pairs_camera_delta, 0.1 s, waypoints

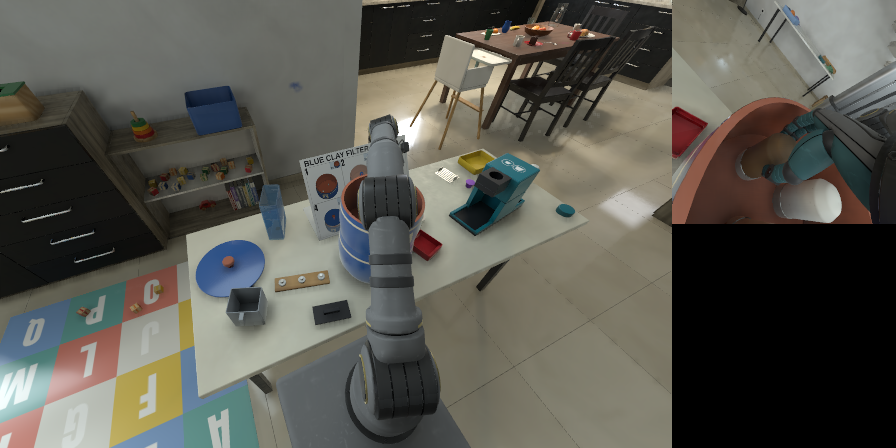R 180 -44 741, 0 67 74, 47 65 -59, 42, tips 13 14 104, 18 68 106, 3 68 105. Base. Head -25 48. Camera 779, 0 -67 -74

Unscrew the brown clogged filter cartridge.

position x=+0 y=+0 z=+0 rotation rx=+0.0 ry=-9.7 rz=-10.8 grip=-16 thumb thumb_x=+2 thumb_y=+28 thumb_z=-9 index index_x=-1 index_y=-21 index_z=-4 middle middle_x=+1 middle_y=-11 middle_z=-3 | base forward=+0 left=+1 turn_left=+0.0 | head pan=+0.3 tilt=-0.1
